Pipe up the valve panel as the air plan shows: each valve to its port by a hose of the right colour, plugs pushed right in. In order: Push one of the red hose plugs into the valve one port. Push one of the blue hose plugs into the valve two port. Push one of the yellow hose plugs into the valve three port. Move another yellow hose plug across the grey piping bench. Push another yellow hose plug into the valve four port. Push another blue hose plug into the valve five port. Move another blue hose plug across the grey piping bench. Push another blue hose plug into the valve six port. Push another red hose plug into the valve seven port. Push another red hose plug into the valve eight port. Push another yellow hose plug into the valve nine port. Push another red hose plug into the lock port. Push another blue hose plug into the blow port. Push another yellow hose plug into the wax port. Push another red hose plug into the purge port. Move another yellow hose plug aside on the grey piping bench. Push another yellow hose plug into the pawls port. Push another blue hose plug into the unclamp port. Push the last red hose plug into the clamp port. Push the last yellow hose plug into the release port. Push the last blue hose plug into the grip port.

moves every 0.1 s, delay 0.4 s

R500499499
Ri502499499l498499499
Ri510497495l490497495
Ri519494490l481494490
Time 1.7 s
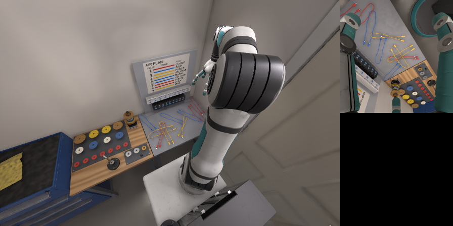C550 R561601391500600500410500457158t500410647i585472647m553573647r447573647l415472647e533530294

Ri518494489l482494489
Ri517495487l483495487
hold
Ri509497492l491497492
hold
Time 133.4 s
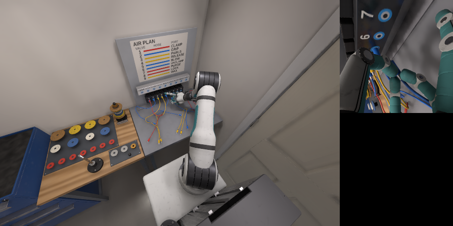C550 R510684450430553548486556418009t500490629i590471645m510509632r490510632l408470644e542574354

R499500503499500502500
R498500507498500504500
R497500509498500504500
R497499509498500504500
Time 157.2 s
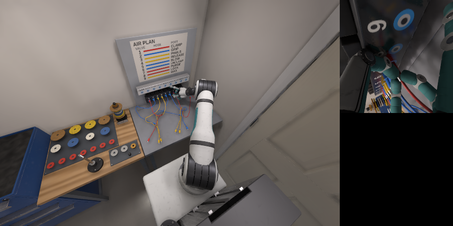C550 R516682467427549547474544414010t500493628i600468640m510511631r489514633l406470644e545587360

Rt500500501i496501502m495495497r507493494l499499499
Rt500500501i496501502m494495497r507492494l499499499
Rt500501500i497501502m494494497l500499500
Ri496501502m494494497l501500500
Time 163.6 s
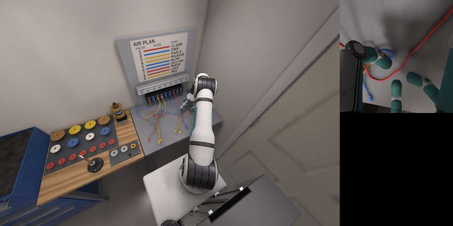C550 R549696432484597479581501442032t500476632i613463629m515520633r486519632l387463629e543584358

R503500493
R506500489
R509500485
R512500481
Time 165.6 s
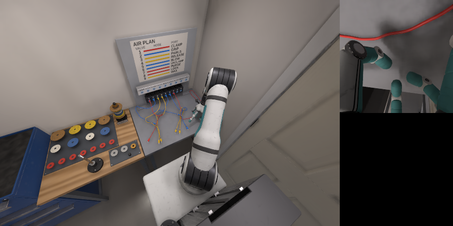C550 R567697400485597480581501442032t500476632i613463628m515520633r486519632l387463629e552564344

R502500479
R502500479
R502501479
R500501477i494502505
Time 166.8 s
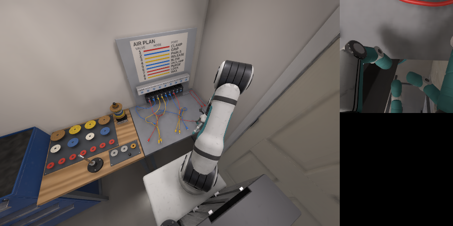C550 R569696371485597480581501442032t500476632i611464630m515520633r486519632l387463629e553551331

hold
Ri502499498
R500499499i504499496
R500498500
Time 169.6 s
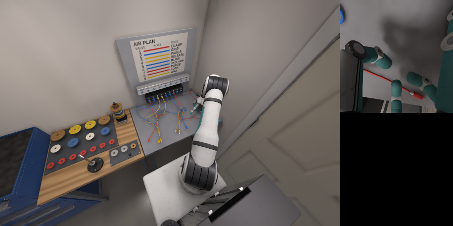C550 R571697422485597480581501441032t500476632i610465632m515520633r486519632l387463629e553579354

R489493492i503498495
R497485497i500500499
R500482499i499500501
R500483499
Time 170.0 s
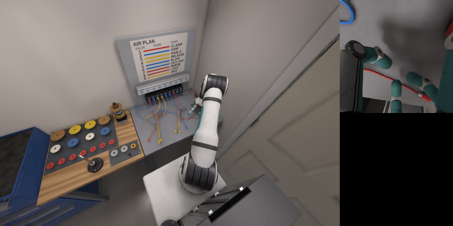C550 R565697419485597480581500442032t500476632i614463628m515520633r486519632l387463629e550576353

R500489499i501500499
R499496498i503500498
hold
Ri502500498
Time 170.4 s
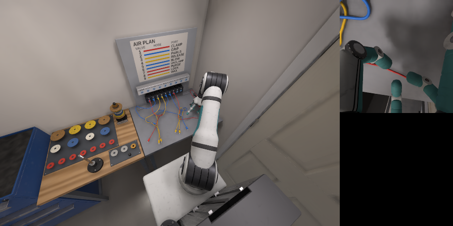C550 R563691418484597479581500442032t500476632i611463631m515520633r486519632l387463629e549572350

hold
B500499500
R498499498 B500498500
R496499497 B500496500
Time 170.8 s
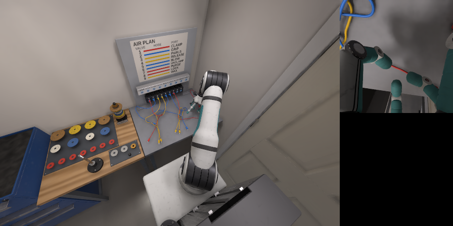C550 R563690418484596479581500442032t500476632i613464629m515520633r486519632l387463629e549571350

R495499496 B500495500
R494499496 B500493500
R493498496 B500492500
R492499495 B500490500
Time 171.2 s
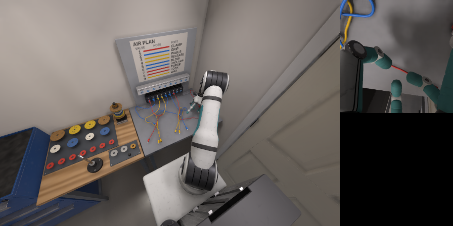C550 R562690417484596479581500442032t500476632i613464629m515520633r486519632l387463629e549571350

R490499494 B500489500
R489499494 B500488500
R488499494 B499487500
R488499493 B499487500
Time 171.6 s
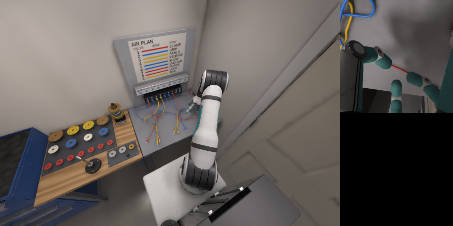C550 R559690416484596479581500442032t500476632i613464629m515520633r486519632l387463629e547569349

R488499492 B500486500
R486499493 B500485500
R485499493 B500484500
R486499492 B500484500
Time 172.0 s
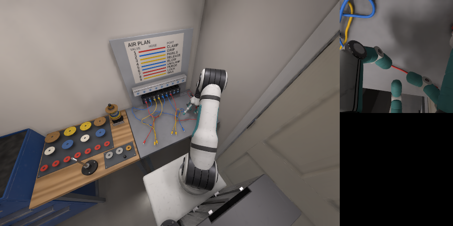C550 R554690414485596479581500442032t500476632i613464629m515520633r486519632l387463629e545567348

R486499491 B499484500
R485499492 B499484499
R485498492 B500484499
R486499492 B500484500
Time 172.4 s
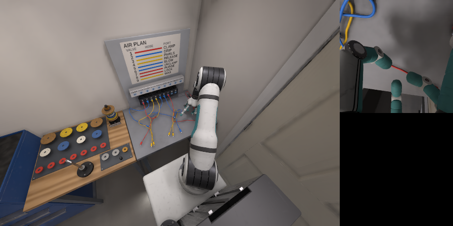C550 R547690411485596479581500442032t500476632i613464629m515520633r486519632l387463629e542564347

R487499493 B500484500
R487499492 B500485500
R487499493 B499486500
R488499493 B499487500
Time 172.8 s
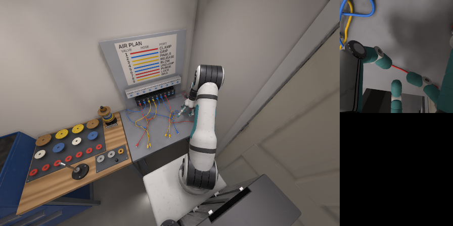C550 R541690408485596479581500442032t500476632i613464629m515520633r486519632l387463629e539561345

R489499494 B500488500
R490499494 B500489500
R491499495 B500490500
R492499495 B500491500
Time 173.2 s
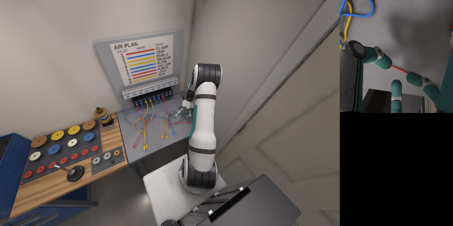C550 R536690405485596479581500442032t500476632i613464629m515520633r486519632l387463629e536560344

R493499495 B500492500
R495499496 B500494500
R496499497 B500495500
R497499498
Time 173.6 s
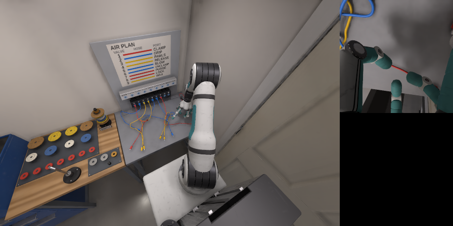C550 R531690403485596479581500442032t500476632i613464629m515520633r486519632l387463629e534558343

B500499500
hold
hold
hold
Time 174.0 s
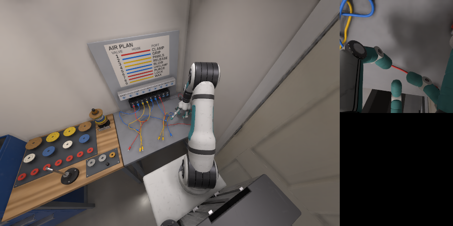C550 R529690402484596479581500442032t500476632i613464629m515520633r486519632l387463629e533558343

R500496499
R500489499e500491500
R500481499e500483501
R501476499e500478500
R501475499e500478499
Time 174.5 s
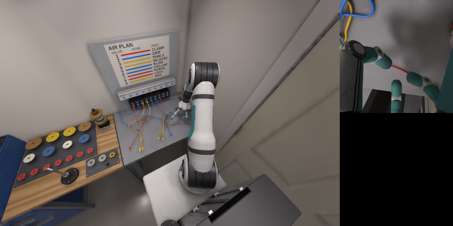C550 R529689402484596479581500442032t500476632i613464629m515520633r486519632l387463629e533557343

R500477499e500479500
R500482499e500482502
R500490499e500488504
hold
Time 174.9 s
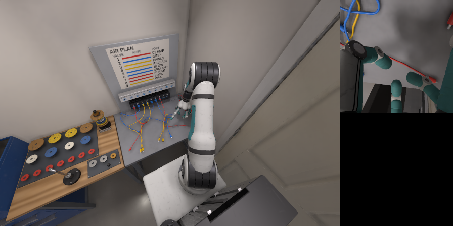C550 R529688402484596479581500442032t500476632i613464629m515520633r486519632l387463629e533556342

hold
hold
hold
R501499499
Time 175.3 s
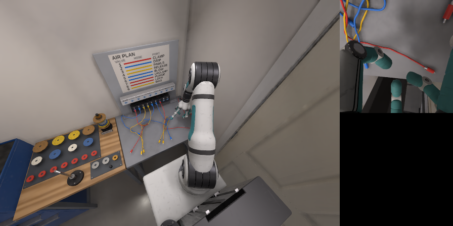C550 R529690402484596479581500442032t500476632i613464629m515520633r486519632l387463629e533558343

R502503501
R504508503499500500500
R508516506498500501500
R511522508497500502500
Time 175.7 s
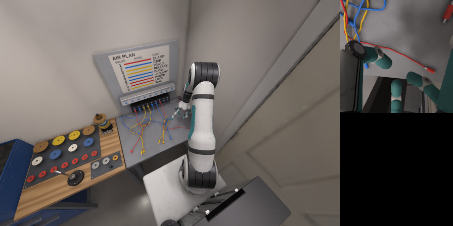C550 R529690402484596479581500442032t500476632i613464629m515520633r486519632l387463629e533558343

R512524509497500502500
R511523509498500502500
R509519507499500502500
R506515505499500501500
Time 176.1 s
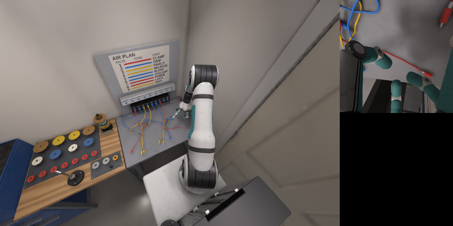C550 R532697405483595476581500442032t500476632i613464629m515520633r486519632l387463629e536565349

R502512503
R500510502500500500500
R500506501
R498503499
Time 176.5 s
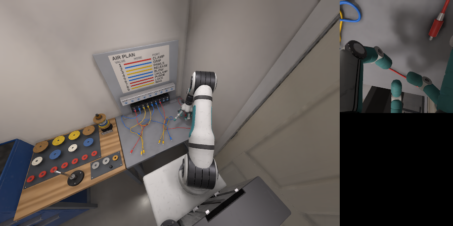C550 R536706408480594473581500442032t500476632i613464629m515520633r486519632l387463629e539574354

R490501495
R481500490
R476499487
R478497488
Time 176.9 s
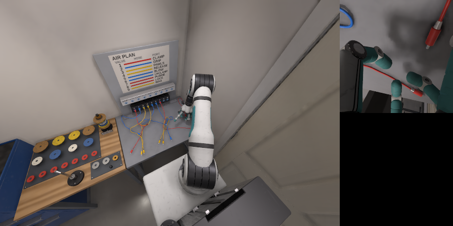C550 R536709409480594472581500442032t500476632i613464629m515520633r486519632l387463629e539577356

R487492493
R496486497
R500482499500500501500
R500483499
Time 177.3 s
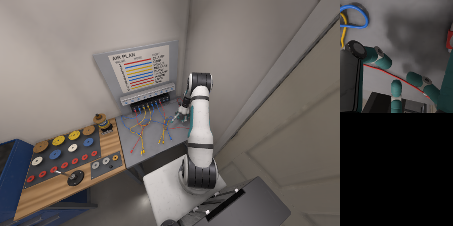C550 R527709405481594473581500442032t500476632i613464629m515520633r486519632l387463629e534574355

R500489499
hold
hold
hold
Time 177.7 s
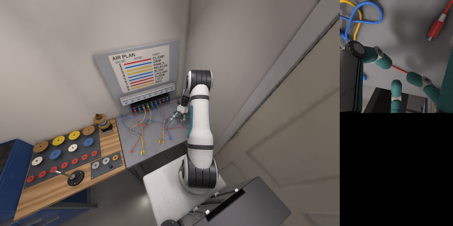C550 R525703405480594473581500442032t500476632i613464629m515520633r486519632l387463629e533569352

R502499504501494501500
R504499509502486503500
R505499513504476505500
R505499515505468507500
R504498514504464508500
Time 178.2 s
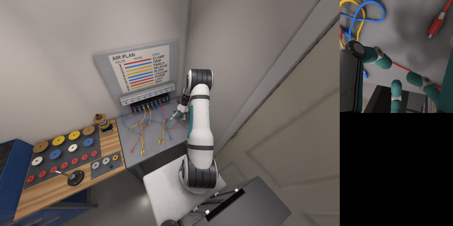C550 R526702406480594472584501445032t500476632i613464629m515520633r486519632l387463629e533570352

R504499513503462508500
R504499512503462509500
R504499511503462509500
R504498511502462509500
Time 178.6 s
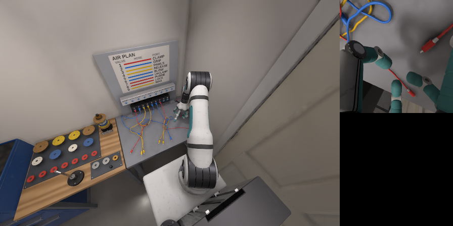C550 R528702412484594470598513488032t500476632i613464629m515520633r486519632l387463629e533574355

R504498511501462509500
R504499511501463509500
R504498511500463510500
R504498512500462510500
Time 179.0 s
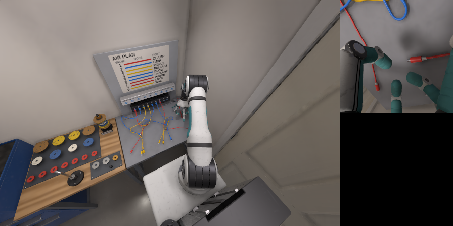C550 R530701417490594466586525545032t500476632i613464629m515520633r486519632l387463629e532580358

R504498513500463510500
R504499515500464509500
R505502515500467508500
R503506510499477506500
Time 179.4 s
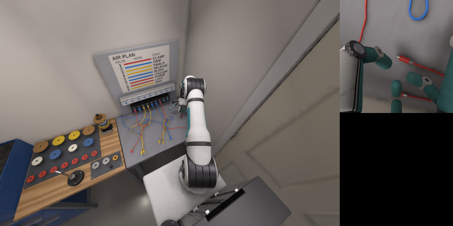C550 R532701423497593463542535584032t500476632i613464629m515520633r486519632l387463629e531587361

R501509504499489503500
R501506500500496501500
hold
R500499499
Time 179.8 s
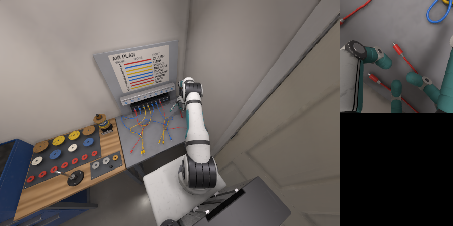C550 R534702429503593462498538593032t500476632i613464629m515520633r486519632l387463629e531593362

hold
R500500498
R499503495
R498508491499501500500
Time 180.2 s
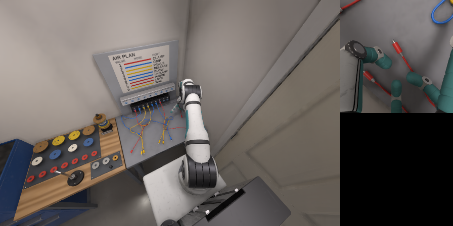C550 R535704429503592462491538592032t500476632i613464629m515520633r486519632l387463629e530597364

R497513485
R497515482501502499500
R497514485501502499500
R498512489500502500500
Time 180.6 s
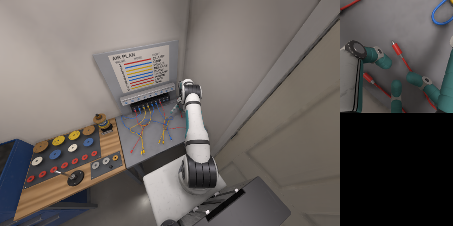C550 R534706428503592461492539592032t500476632i613464629m515520633r486519632l387463629e530597364

R499511493
R500509497
R500507499
R500504499
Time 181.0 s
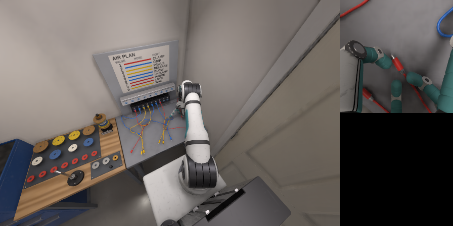C550 R533712422503592462494538592032t500476632i613464629m515520633r486519632l387463629e530595363

hold
Rr499501501
Rm500502501
hold
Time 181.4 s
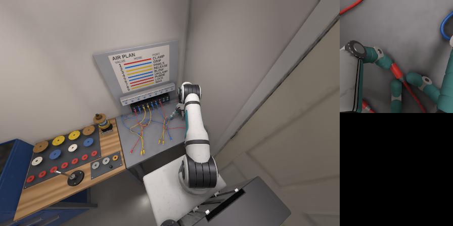C550 R532716421503592462495538592032t500476632i613464629m515519632r486519632l387463629e530597364

R501499498r499502501
R501493498m500502501
R501485500
R501478508
R502477514m500499500r500499500
R503480518
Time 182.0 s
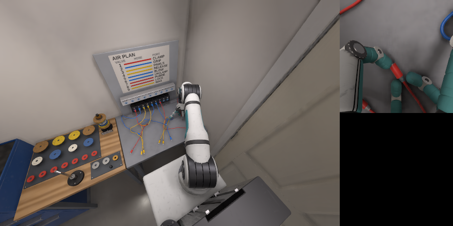C550 R533716421503592462495538592033t500476632i613464629m514520633r485520633l387463629e530596363

R503485517
R502492509
R501497502
hold
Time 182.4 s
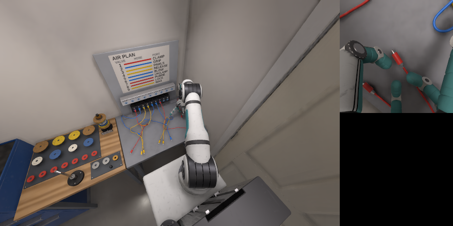C550 R533707426503592462495538592033t500476632i613464629m514520633r485520633l387463629e530595363

hold
R499504495
R498509490
R497512485
R497514482
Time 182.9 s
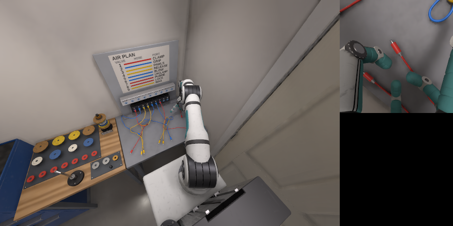C550 R534704430503592462495539592033t500476632i613464629m514519633r485520633l387463629e530598364

R498514484
R499512488
R499510493
R500509497
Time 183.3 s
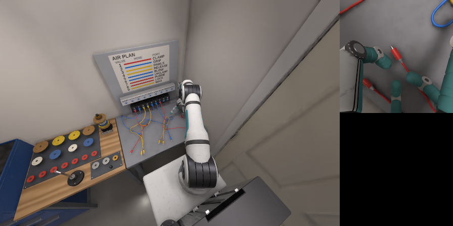C550 R533709425503592461495539592033t500476632i613464629m514519633r485519633l387463629e530595363

R500507499
R500503499
R500501499m500501500
Rr501501500
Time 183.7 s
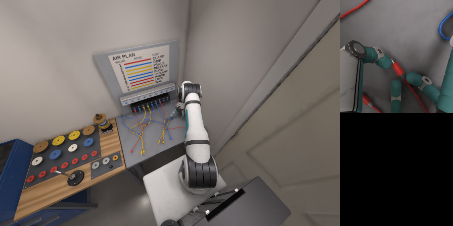C550 R532714421503592462495538592033t500476632i613464629m514519633r485519633l387463629e530595363

hold
R500500499500500500500m500502501r501502500
Rm500503501
Rt500501500m499500501r502500500
R500501499t500505500m497497500r503496500
Rt500508500m495494500r505494500
Rt500510500m493492500r506492500
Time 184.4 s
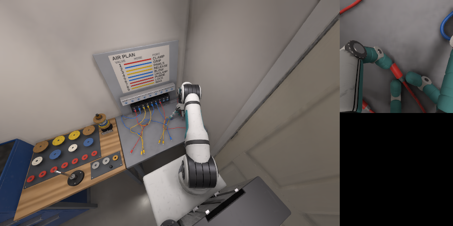C550 R532716421503593462495538592032t500476632i613464629m514518632r486519632l387463629e530596364

R501500498t500500499i499500501m499500500r501500500
Rt500501498i495501504m499499498r502499498l504502504
Ri494501505l506502505
R500500499t500503499i494502505m498498499r502498499l506502505
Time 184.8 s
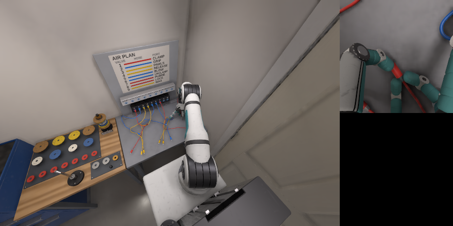C550 R532717421502593462495538592018t500483632i613464629m510513633r489514633l387463629e530597364

Ri494502505l506502505
Ri494502505l506502505
R500500498i494502504r502499499l506502505
Ri494502504l506502504
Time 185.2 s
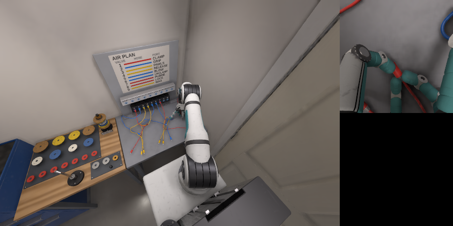C550 R532717421503592462495538592016t500485631i608465633m511512631r490513632l392465634e530597364

Ri494502504
R500497499i493502504l503501502
R500494499l504501502
R500490499
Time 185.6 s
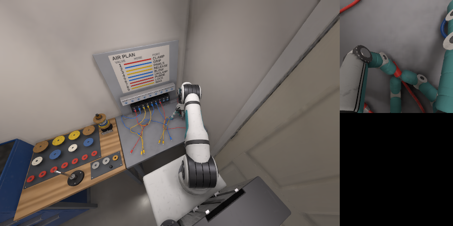C550 R532717421503593462495538592014t500486630i600467639m510511632r490512632l399467639e530597364

R501487499
R501485499l502501501
R500482499
R500481499
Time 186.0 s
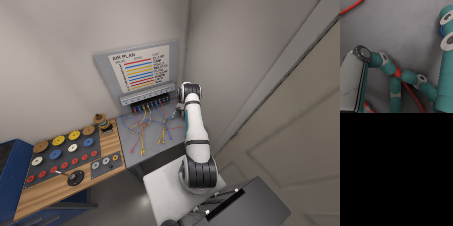C550 R532715421503592462495538592014t500486630i594469642m510512632r490512632l403469641e530596363

R500483498
R500489499
hold
hold
